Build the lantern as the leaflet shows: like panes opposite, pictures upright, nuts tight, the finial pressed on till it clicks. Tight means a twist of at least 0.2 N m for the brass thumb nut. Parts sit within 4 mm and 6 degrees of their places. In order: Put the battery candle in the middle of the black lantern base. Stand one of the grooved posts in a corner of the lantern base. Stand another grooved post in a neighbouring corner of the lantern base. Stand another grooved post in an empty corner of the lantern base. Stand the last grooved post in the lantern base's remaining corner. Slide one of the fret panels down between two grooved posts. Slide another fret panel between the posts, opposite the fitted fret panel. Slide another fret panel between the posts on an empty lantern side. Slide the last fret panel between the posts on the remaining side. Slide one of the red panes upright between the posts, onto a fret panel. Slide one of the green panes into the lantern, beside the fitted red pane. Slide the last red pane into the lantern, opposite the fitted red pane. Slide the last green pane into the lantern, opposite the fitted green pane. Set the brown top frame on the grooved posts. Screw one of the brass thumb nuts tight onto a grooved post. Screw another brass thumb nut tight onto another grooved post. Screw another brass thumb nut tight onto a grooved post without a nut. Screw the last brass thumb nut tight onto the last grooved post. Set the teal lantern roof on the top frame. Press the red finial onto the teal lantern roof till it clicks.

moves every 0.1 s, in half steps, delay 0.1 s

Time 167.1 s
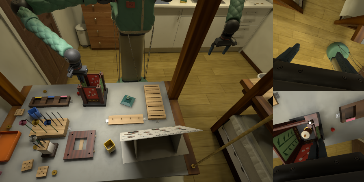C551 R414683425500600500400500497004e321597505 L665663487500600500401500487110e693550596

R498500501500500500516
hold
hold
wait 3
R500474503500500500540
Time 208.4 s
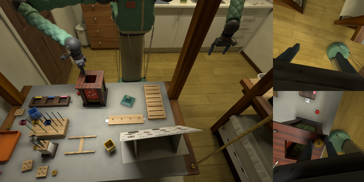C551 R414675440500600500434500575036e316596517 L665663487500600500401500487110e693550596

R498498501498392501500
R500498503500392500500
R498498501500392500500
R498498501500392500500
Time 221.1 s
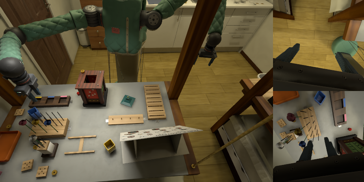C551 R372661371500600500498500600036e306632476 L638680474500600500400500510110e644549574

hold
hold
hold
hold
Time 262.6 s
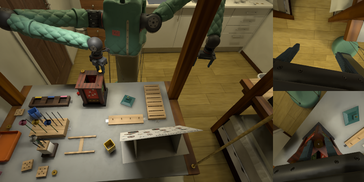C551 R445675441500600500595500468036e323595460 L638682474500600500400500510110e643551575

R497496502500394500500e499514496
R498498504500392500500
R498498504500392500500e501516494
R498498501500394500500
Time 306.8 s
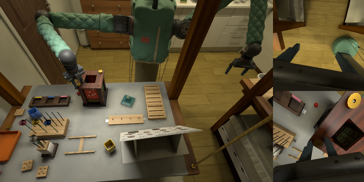C551 R415675409500600500561500579036e344617513 L697682452500600500400500509110e702551553

R501496502500392500500
R500498503500392500500
R500498503500394500500e502494493
R500498503500392500500
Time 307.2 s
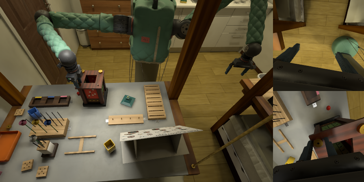C551 R415675409500600501488499599036e344617513 L697682452500600500400500510110e702551553

R501496502500394500500
R500498503500394500500
R498498501500392500500e499496498
R500498503499392498500
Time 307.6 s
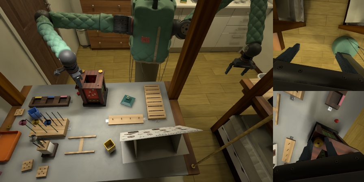C551 R415675409500600501422499563036e344617513 L697682452500600500400500510110e702551553

R501496502500392500500
R501498502500392500500e501496494
R501498502500392500500
R500498503500390500500
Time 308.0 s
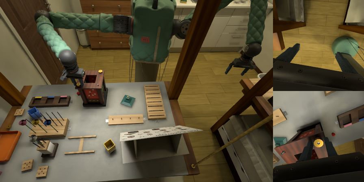C551 R415675409499600501401499490036e344617513 L697682452500600500400500510110e702551553

R500498503500390500500
R500496503500394500500e500498497
R500496503500394500500
R501496502500394500500
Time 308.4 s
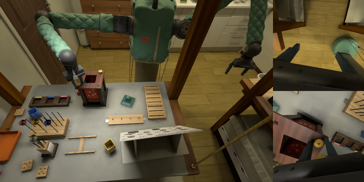C551 R415675409499600500438499422036e344618513 L696682452500600500400500510110e702551553

R501500502500392500500e502496493
R500498500500392500500
R498496501500394500500
R500498503502392499500e499500498
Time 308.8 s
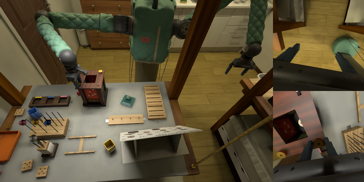C551 R415674409499600500511500401036e344618513 L697682452500600500400500510110e702551553

R500498503500392500500
R501496502500398500500
R501498502500436500500
R501498502500474500500
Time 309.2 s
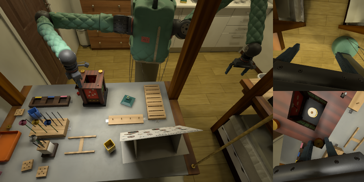C551 R415674409500600500575500434036e343619513 L697682452500600500400500510110e702551553

hold
hold
R500498503500502500474
hold
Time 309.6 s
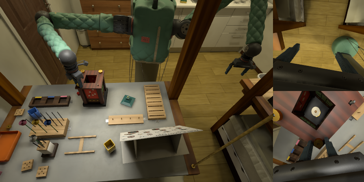C551 R415675409500600500578500437036e343619513 L697682452500600500400500510110e702551553

hold
hold
hold
hold
R500496503500542500500e502492493
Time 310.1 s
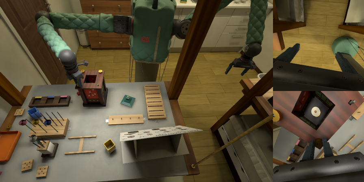C551 R415675409500600500578500437024e343619513 L697682452500600500400500510110e702551553

R500498503500584500500
R500498503500604500500
R500496503500606500500e502492493
R500496503500606500500
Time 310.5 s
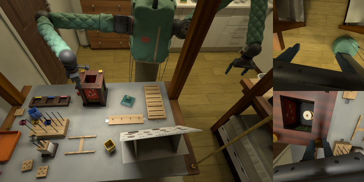C551 R415675409500600500520500402024e344618513 L697682452500600500400500509110e702551553

R500496503500604500500
R500496503500606500500
R500496503500606500500e501494494
R498496504500604500500
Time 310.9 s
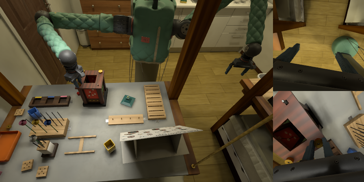C551 R415675409500600500447500415024e344618513 L697682452500600500400500509110e702551553

R498496504500604500500
R499498506500604500500e502492496
R501498504500606500500
R501496504500606500500
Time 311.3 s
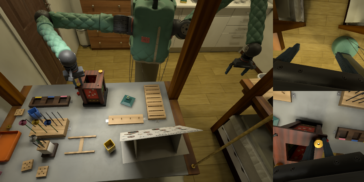C551 R415675409500600500403500476024e344617513 L697682452500600500400500509110e702551553

R501496504500604500500
R501496504500604500500
R501498504500606500500e502492493
R501498504500608500500
